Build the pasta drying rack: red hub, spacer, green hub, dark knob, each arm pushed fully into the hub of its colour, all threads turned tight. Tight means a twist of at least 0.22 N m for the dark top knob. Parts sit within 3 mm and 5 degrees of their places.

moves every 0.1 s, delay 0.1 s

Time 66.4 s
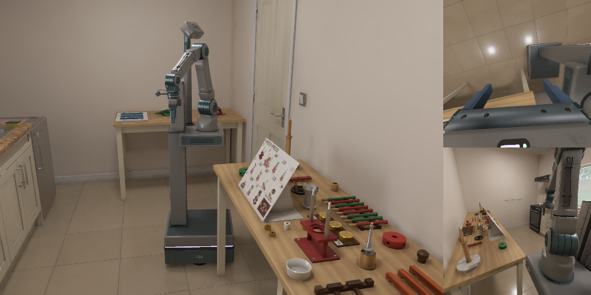C517 R432616763500600500495500600110e466520835

hold
R500497500
R500490500e500491500
R500482500e500482500
R500479500e500477499
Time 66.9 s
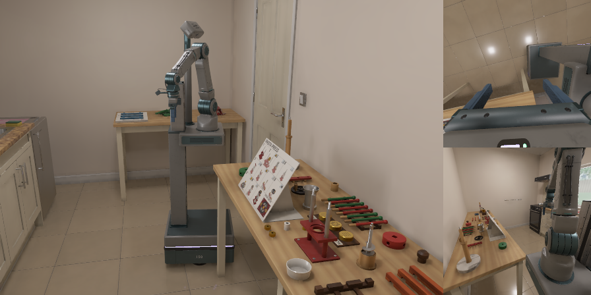C517 R432613763500600500495500600110e466519836

R500483500e500480499
R501489500e499488499
hold
R500500500
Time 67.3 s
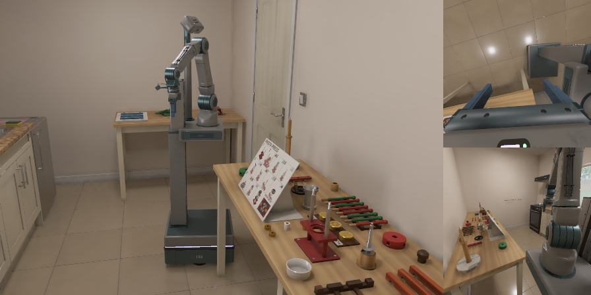C517 R432607763500600500494500600110e466511835

hold
hold
hold
B496500503
B487500511
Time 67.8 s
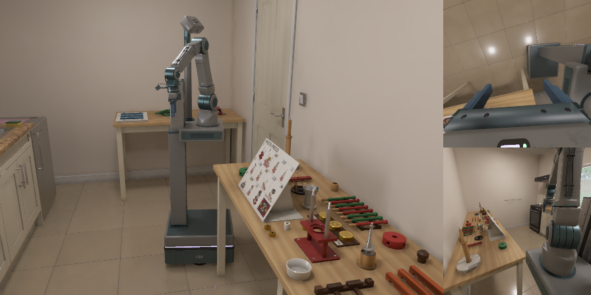C517 R432608763500600500495500600110e466511835

B474499522
R498500500 B461499534
B450498543
B442497549
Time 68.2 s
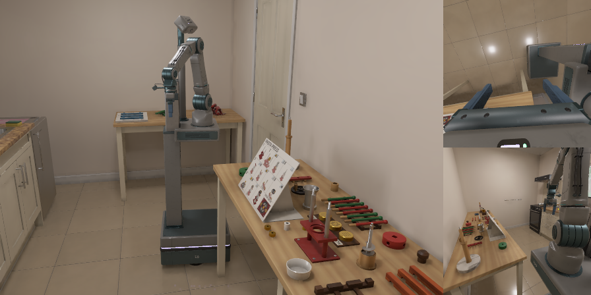C517 R426607760500600500486500599110e453511835

B436497555
R500500499 B433496556
B432496556
R501500500 B434496555
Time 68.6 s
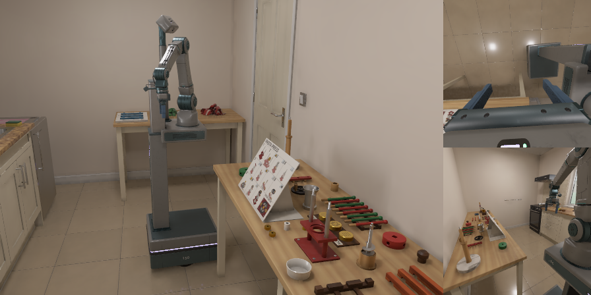C517 R416607753500600500472500596110e436511832

B440497549
B448498543
R501500500 B458498535
B469499525
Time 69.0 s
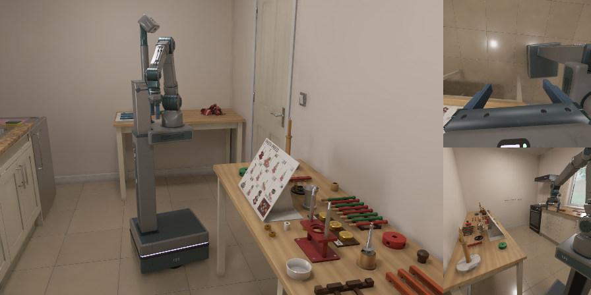C517 R407607744500600500458500591110e412511824

B483499514
R500499501 B494500502
R501499501 B500500495
B501500489
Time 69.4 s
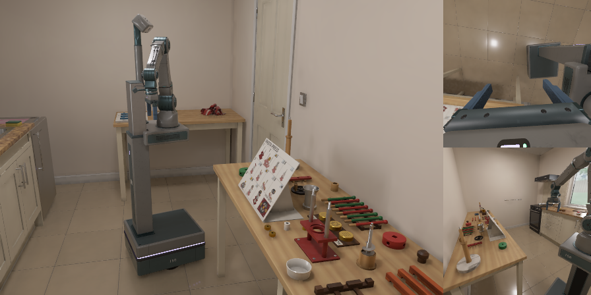C517 R405607742500600500456500590110e408511822

B501500483
B500500476
B500500470
R499500500 B499500463
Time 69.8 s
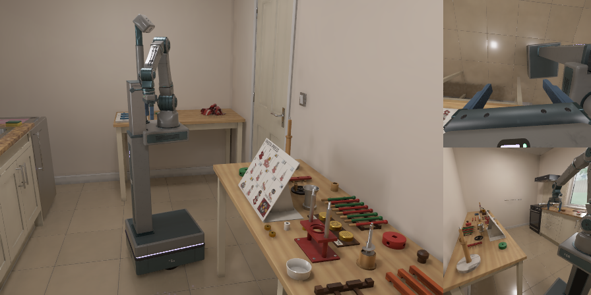C517 R399607742500600500462500593110e407511821

B500500457
B500500451
B500500446
B500500441
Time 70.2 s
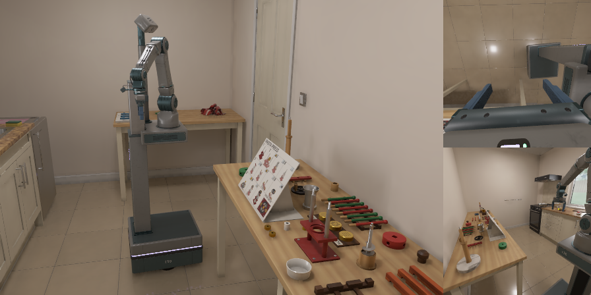C517 R385607743500600500475500597110e404511820

B500499436
B500499431
B500499427
B500499423
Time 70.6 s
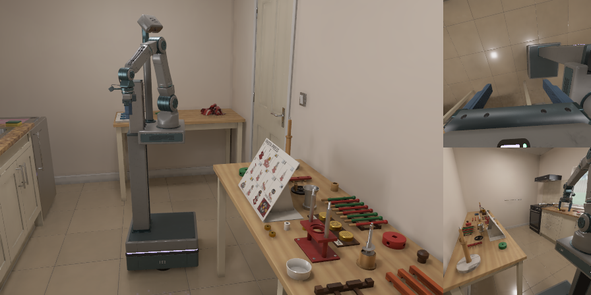C517 R367607747500600500494500600110e400511819

B500499420
R500500501 B499499417
B499499414
B500499412
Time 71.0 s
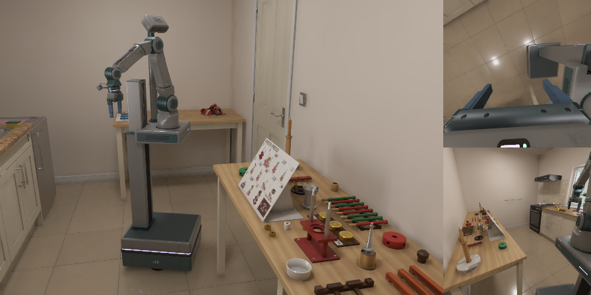C517 R346607756500600500517500599110e395511819

B500499410
R500500500 B500499409
B499499408
B499499407
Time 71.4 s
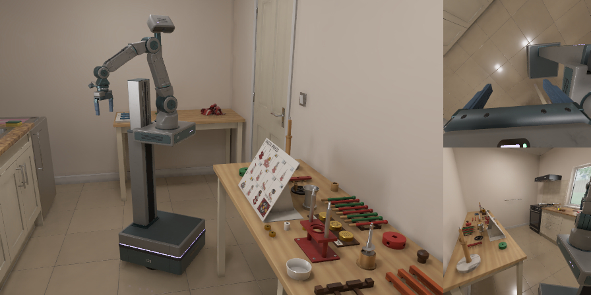C517 R326607772500600500541500591110e389511820

B499499408
B500499408
B500499410
B499499412
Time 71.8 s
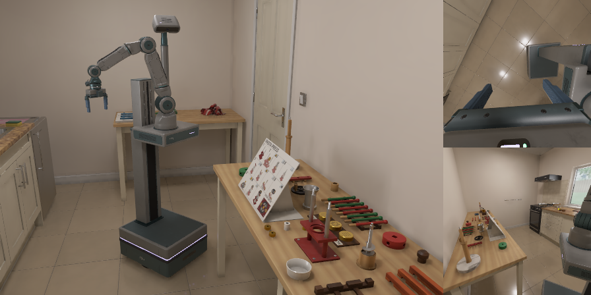C517 R310607792500600500563500577110e384511822

B499499415
B499499416
B499499419
B499499423
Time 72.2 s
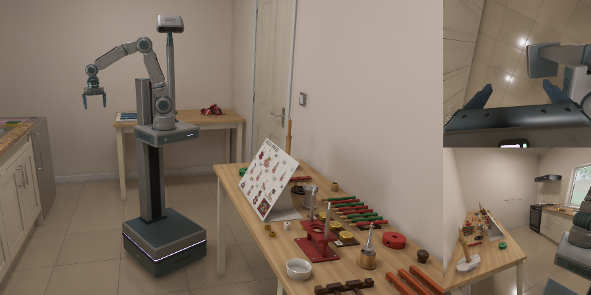C517 R301607814500600500580500560110e380511826

B499499427
R500500499 B499499431
B499499436
B500499441
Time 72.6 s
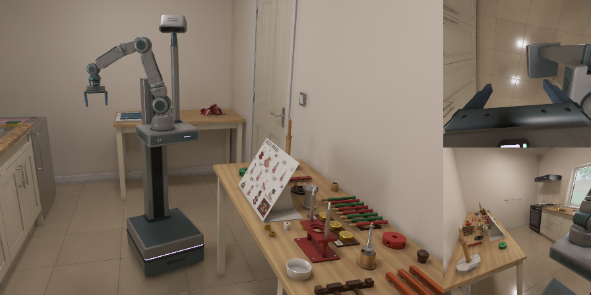C517 R298607833500600500590500543110e377511829

B500499446
B499499452
B499499458
R500500500 B499499463
